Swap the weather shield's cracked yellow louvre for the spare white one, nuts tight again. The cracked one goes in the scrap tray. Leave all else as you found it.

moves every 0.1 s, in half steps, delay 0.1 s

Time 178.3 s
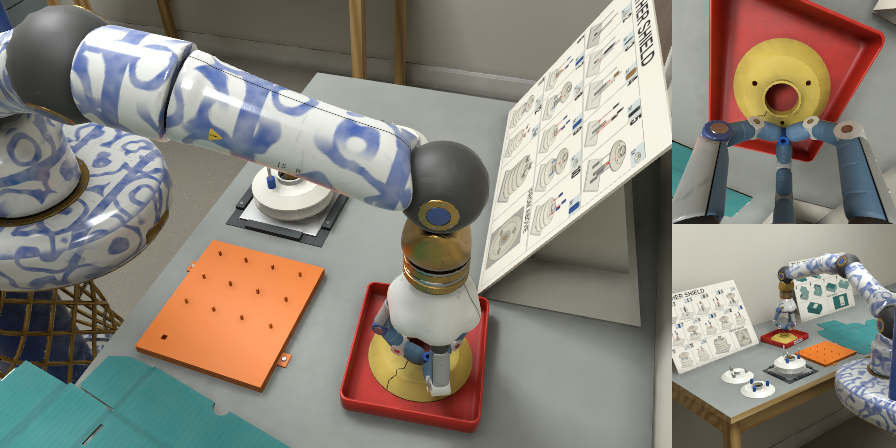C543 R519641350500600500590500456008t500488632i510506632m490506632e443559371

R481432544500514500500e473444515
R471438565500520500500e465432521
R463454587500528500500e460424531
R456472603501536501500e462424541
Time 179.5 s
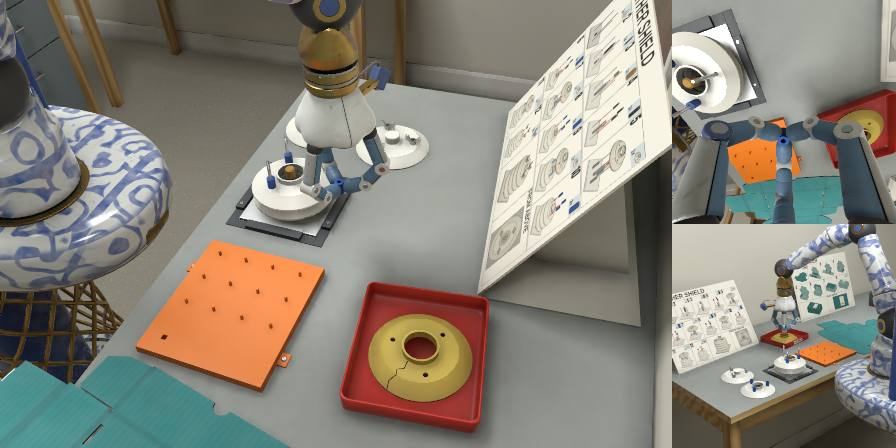C543 R495623404500600499535499406008t500488632i510506632m490506632e424521398

R463500587501524501500
R471500568501516501500
R481504541501510501500e496496510
R491506520
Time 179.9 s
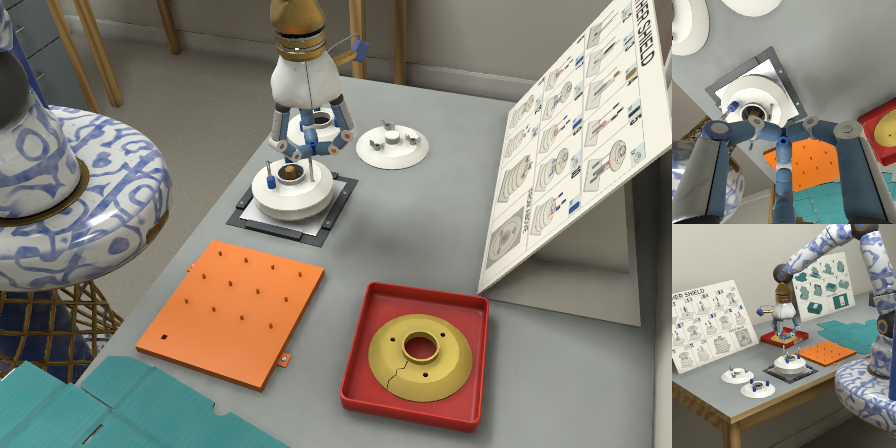C543 R487623423500600499516499401008t500488632i510506632m490506632e420517408

R497506506501502501500
R500502503
hold
hold
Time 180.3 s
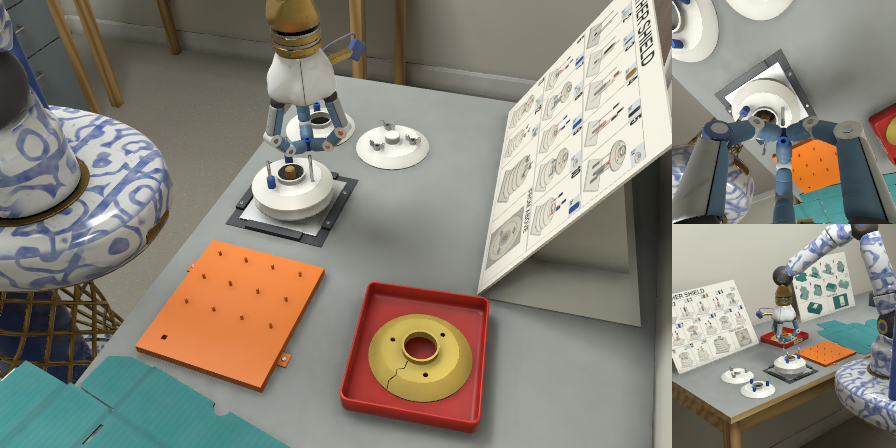C543 R486624426500600500513500401008t500488632i510506632m490506632e420517408

Ri497497498m503497498
hold
hold
R500506500
R501512501
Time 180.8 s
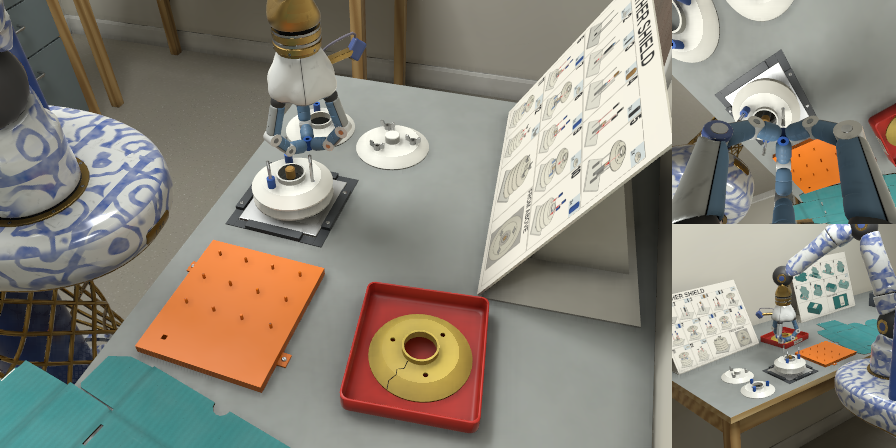C543 R486624426500600500514500401008t500488632i510505632m489506632e420517408

R501514501
R500510503
R499508501
R500508500
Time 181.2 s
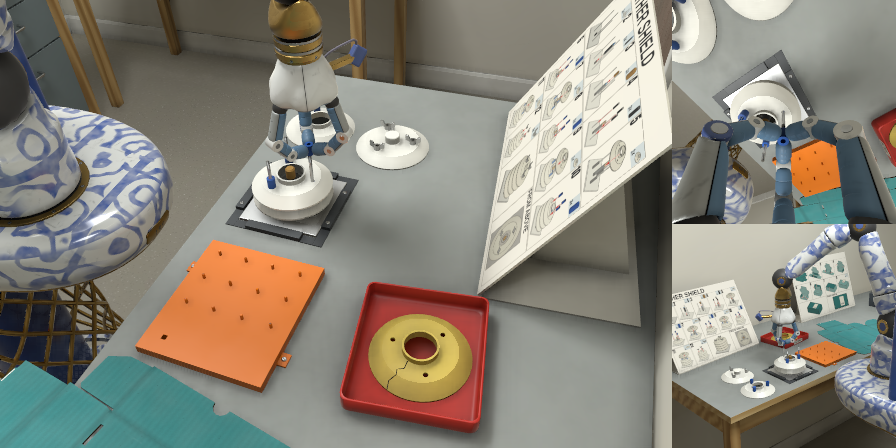C543 R486627426500600500514500401008t500488632i510505632m489506632e422518408

hold
R500502500
hold
hold
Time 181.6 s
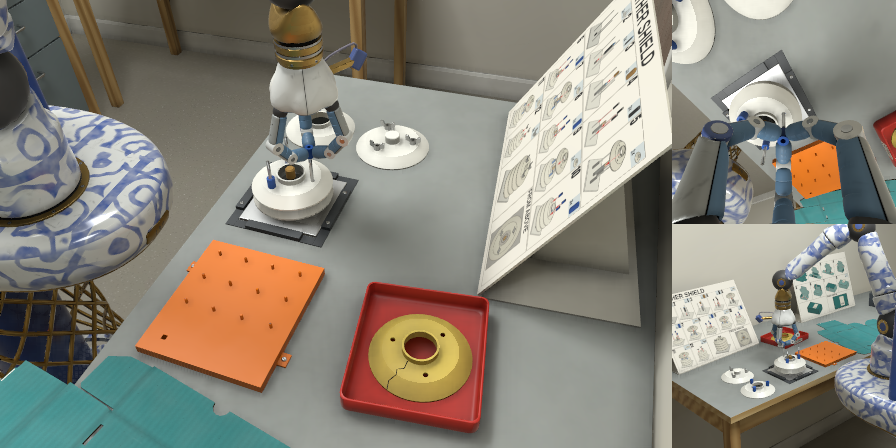C543 R486628426500600500514500401008t500488632i510505632m489506632e422518407

R500506500
R500514500
R500524500
R500532500
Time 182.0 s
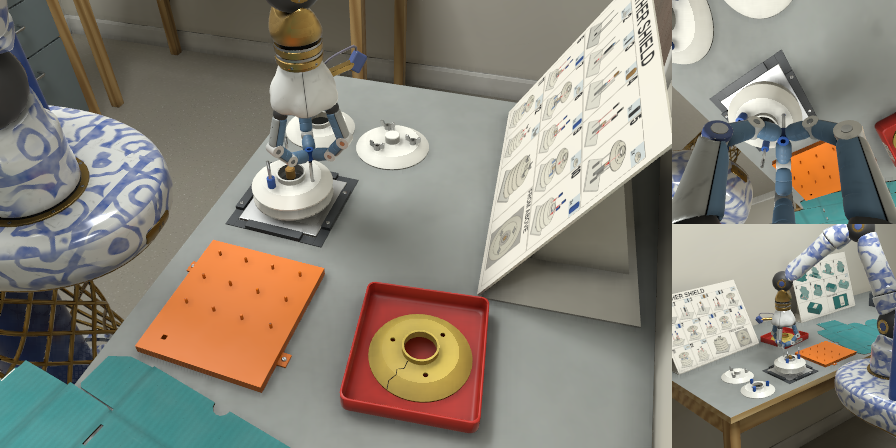C543 R486629426500600500514500401008t500488632i510505632m489506632e423519407

R500536500
R500534500
R500526500
R500514500i497499499m503498499
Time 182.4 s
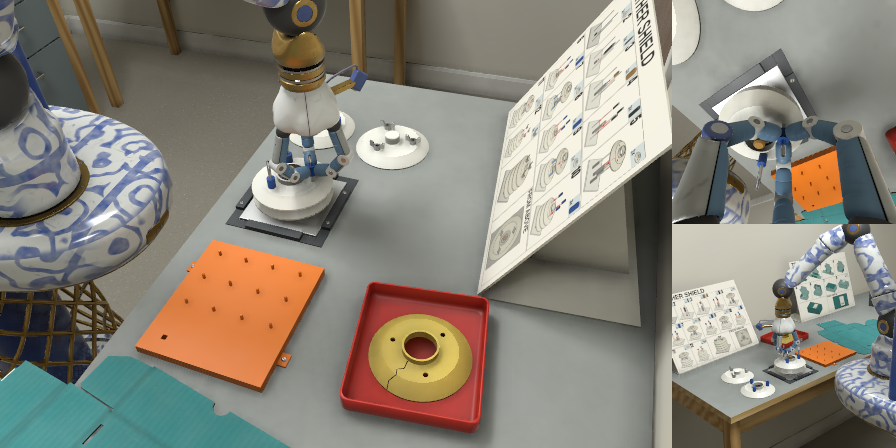C543 R486637426499600500514500401008t500488632i510505632m489506632e427521406

R500506500t500501500i499500500m501499500
Rt500499500i501500500m499500500
Rt500498500
Ri502501499m498501499
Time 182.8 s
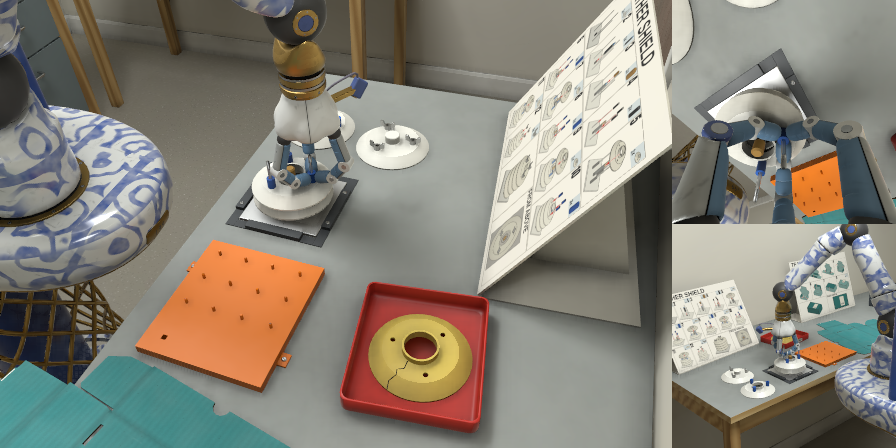C543 R486639426500600500514500401009t500487632i510506632m489506633e428522406

Rt500497500i502501500
Ri502501500m498502500
Ri502502500
Ri502502500
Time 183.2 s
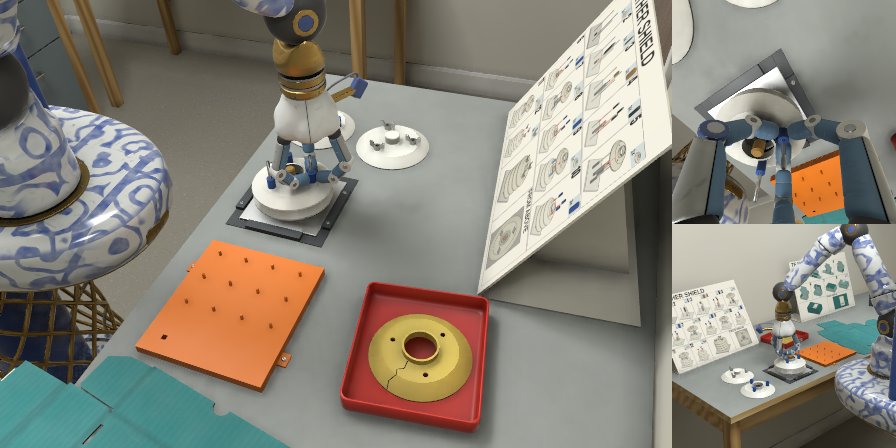C543 R486639426500600500514500401015t500484632i513507632m486507632e428522406

hold
hold
R500494500m499500500
R500486500
R500470500t500499501
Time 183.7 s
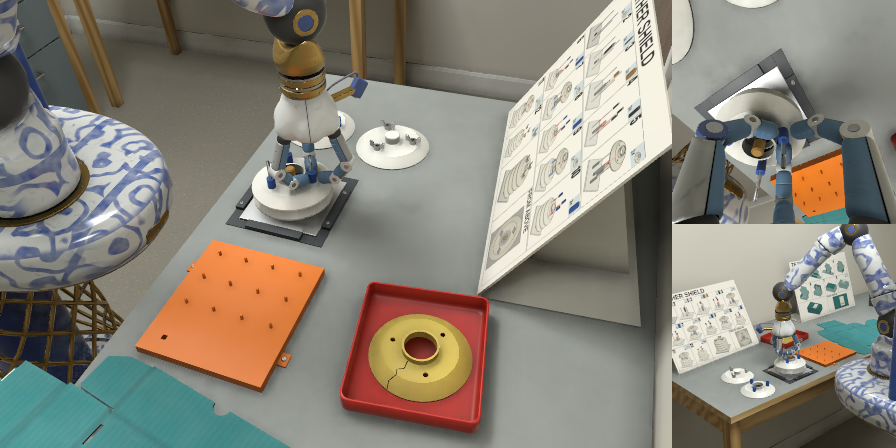C543 R486638426500600500514500401017t500484632i514508632m486508633e428522406

R500456500
R499446501
R499444501
R500458500
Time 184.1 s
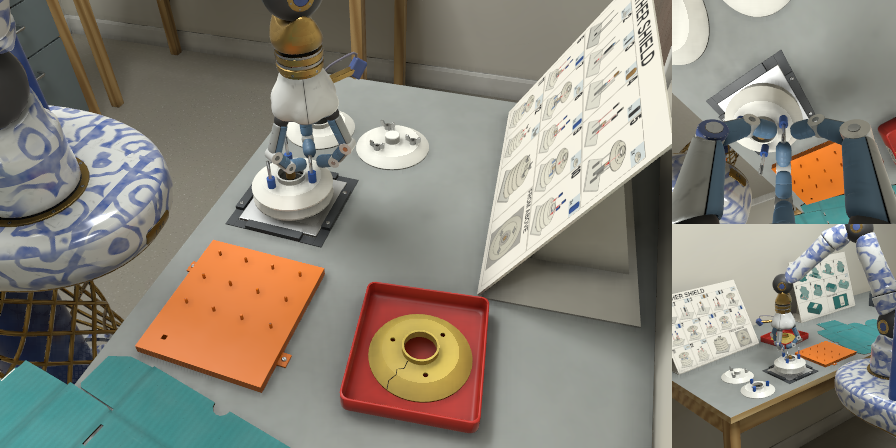C543 R486630426500600500514500401018t500483633i514508632m485508633e423518408

R501474501500498500500t500497500i503502501m498502500e489494497
R500488511500492500500t500492500i507504501m493505500
R500496525500482500500t500486501i512507500m488507500
R501500552500466500500i510506500
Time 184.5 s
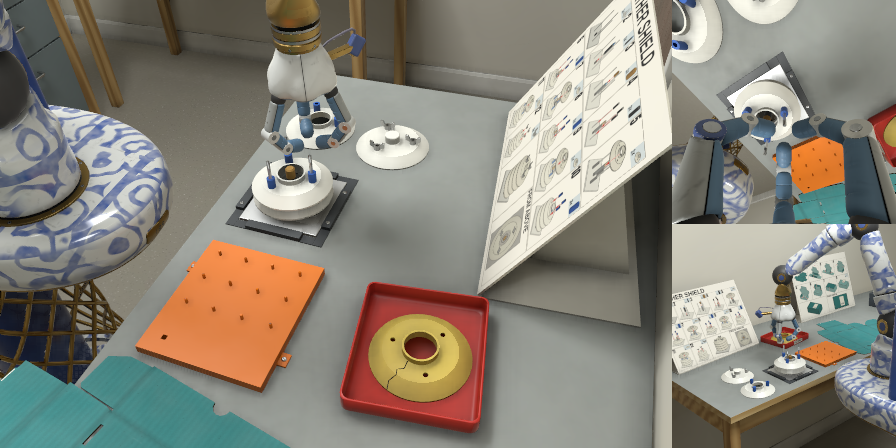C543 R486623427500600500516500401024t500479633i517510633m483510633e420517408

R502500579500450500500t500494500
R501500606501436501500t500498499
R501500623501428501500
R502500630500424500500e552528524
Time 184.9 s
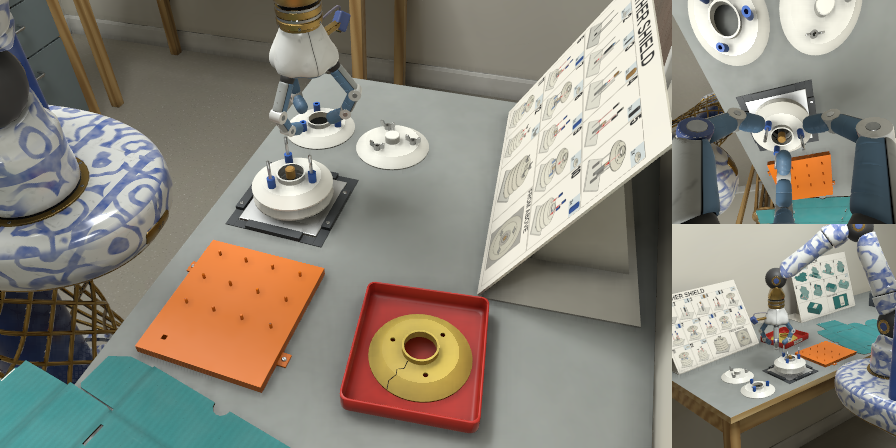C543 R486623443500600500549500413046t500469633i527516633m473515633e424518411

R502502627500428500500e555532527
R501510606501440499500e551532529
R500520582501454499500
R500540548501470499500
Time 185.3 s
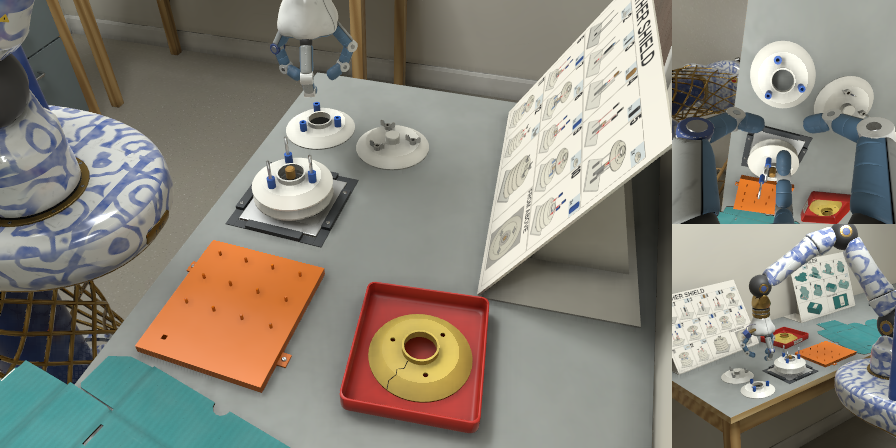C543 R486624469500600499586500448047t500468633i527516633m473515633e435525417

R501558524501484499500
R500562508
R500554503
R500536500
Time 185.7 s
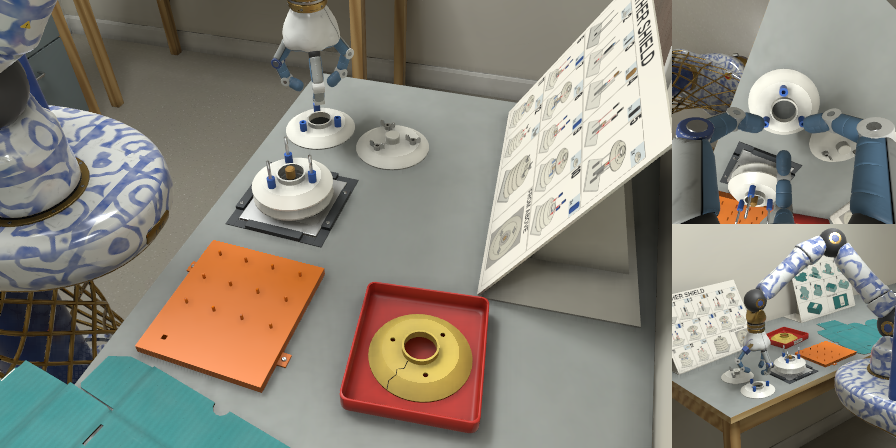C543 R486635476500600499592500462047t500468633i527516633m473515633e443531421

R500520497
hold
hold
hold
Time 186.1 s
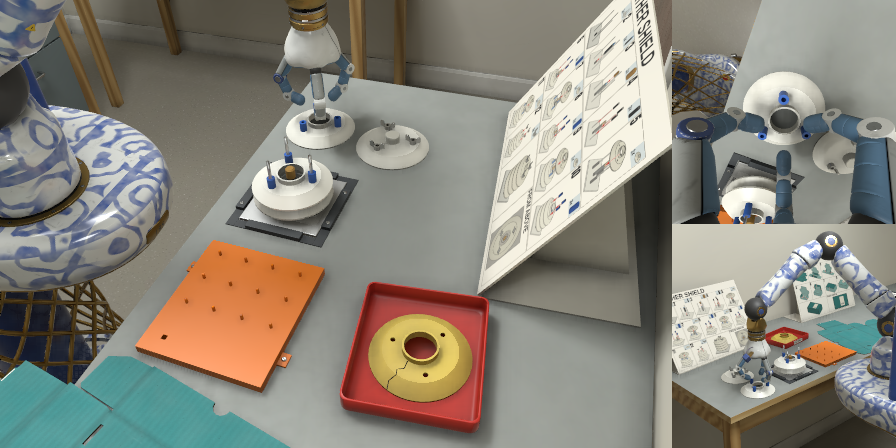C543 R486640476500600500592499462047t500468633i527516633m473515633e445532422

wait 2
R500504500
R501508499
R501516499
R500524500
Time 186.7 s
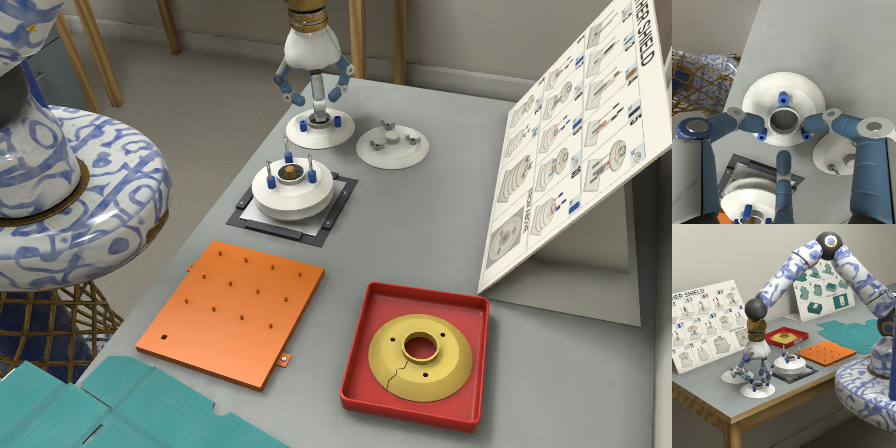C543 R486641476501600500592499461047t500468633i527516633m473515633e445533422

R500528500
R500526500e516516499
R499518499e513514496
R500510500t500502500i497498500m503499500e507508499
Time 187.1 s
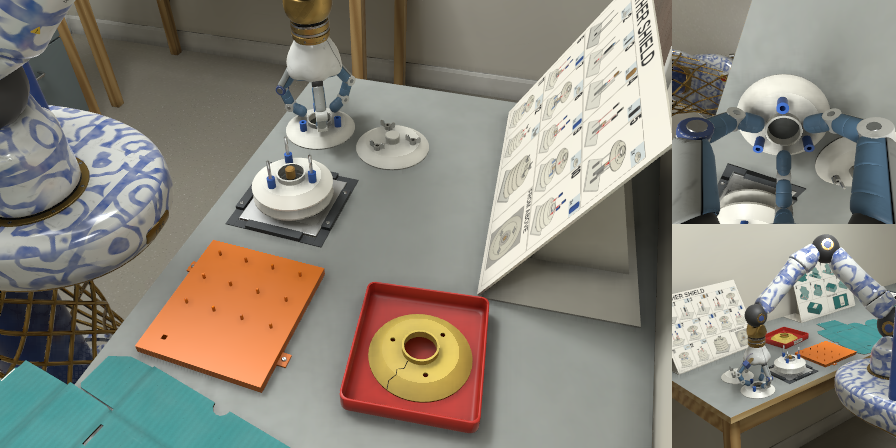C543 R486647476500600500592499461047t500468633i527516633m473515633e448536423

R500504500t500504500i495497500m504498500e501502501
Rm504498500e501500501
Rt500503500i498499500m504497500
Rt500502499i498499499m502499499
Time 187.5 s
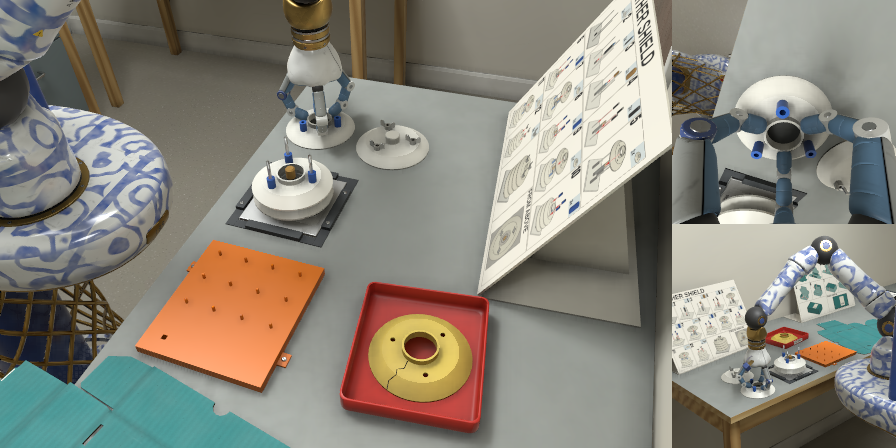C543 R487648476501600500592499461041t500471633i524514633m475514633e449536423

Rt500504498i495497497m505498497
Rm504498497
R500496500t500503499i496498498m503498498
R500490500
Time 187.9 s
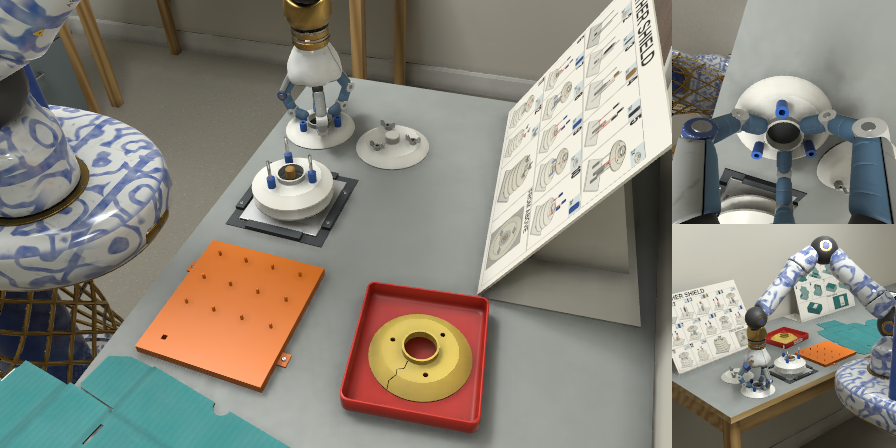C543 R486648476501600500592499461039t500472632i524514633m476514632e449536423

R500480500
R500470500
R500466500
R500468500
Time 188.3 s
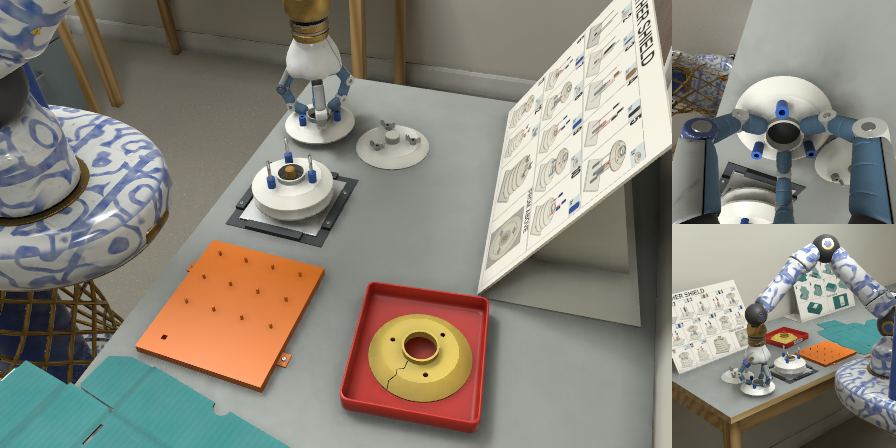C543 R486644476501600500592499461040t500472633i524514632m476514632e447534422

R500478500
R500488500
R500496500500500503500
hold
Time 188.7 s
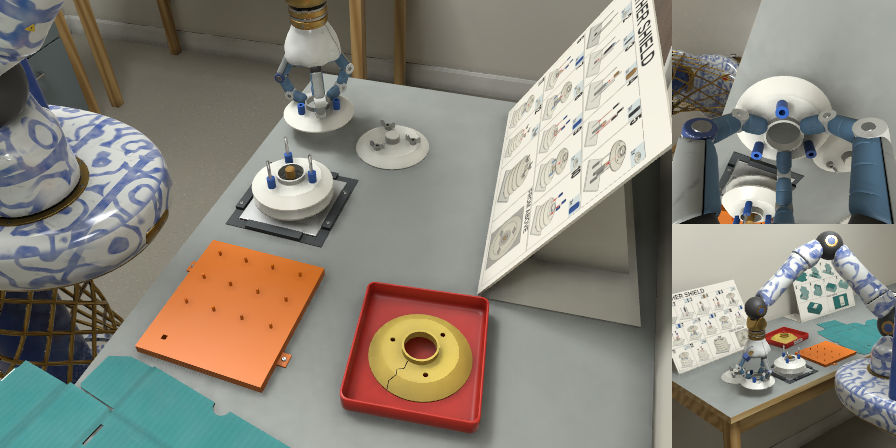C543 R486640476501600500592499461040t500472633i524514632m476514632e445532421

Rm504498498
Ri496498498
hold
Rt500503498
hold
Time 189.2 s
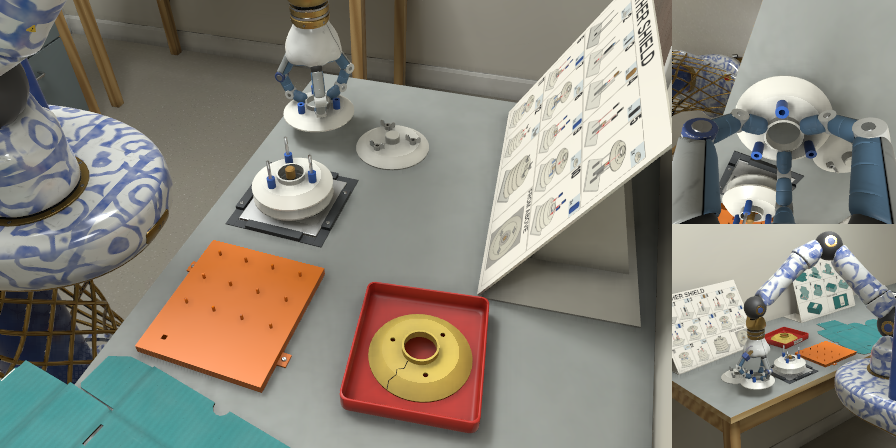C543 R486640476500600500592500461039t500472633i524514632m476514632e445533421

hold
R499494499
R499488499
R500476500
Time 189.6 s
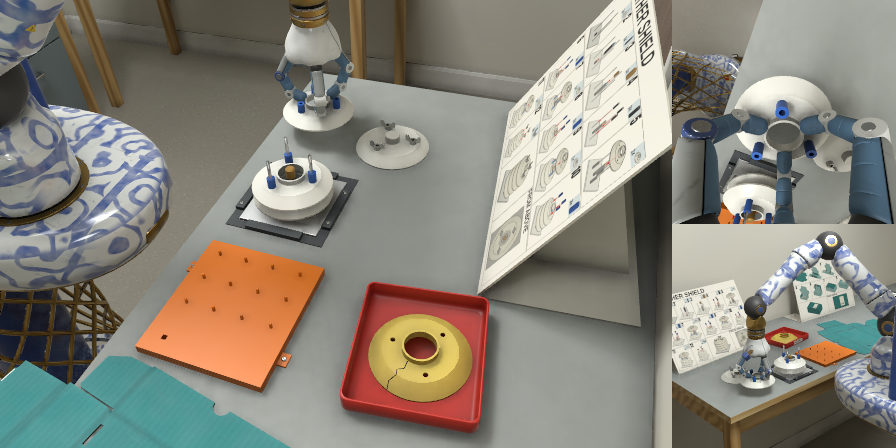C543 R486639476500600500592500461039t500472632i524514632m476514632e445532421

R500466500
R500454500
R499448499
R500450492
